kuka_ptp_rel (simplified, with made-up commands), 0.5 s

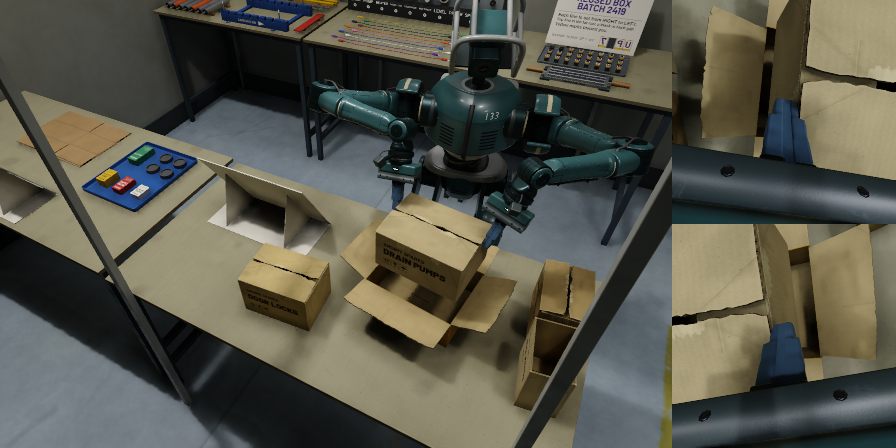R joints 120 44 -101 115 -89 78 87, 472 -142 302, 42 7 -90, -23 -96 -18, 0. L joints 108 41 -94 96 -82 68 36, 544 113 299, 35 -32 -88, -39 -90 18, 0. Torso joints 332. Base. Camera 1441 54 1170, -67 -27 -69, -33 94 -4

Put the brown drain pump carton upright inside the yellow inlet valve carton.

R: PTP_REL {A1 -9.22, A2 1.39, A3 -7.62, A4 4.70, A5 -14.72, A6 -8.53, A7 6.94}
R: GRIP(0.4)
L: PTP_REL {A1 -8.74, A2 -0.40, A3 -5.69, A4 2.36, A5 -9.38, A6 -10.57, A7 2.47}
L: GRIP(0.2)
SET_torso({t1 1.5})
